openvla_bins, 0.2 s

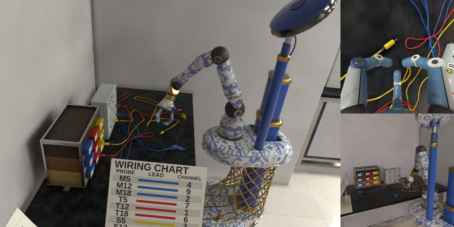R -62 57 1769, -39 92 8, -92 -39 1, 24, tips 0 -20 132, 17 10 132, -17 10 132. Base. Camera 990, 7 -86 -50

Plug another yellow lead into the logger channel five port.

132 141 121 128 128 128 44 128 128 128 128 128 128 128 128 128 128 128 128
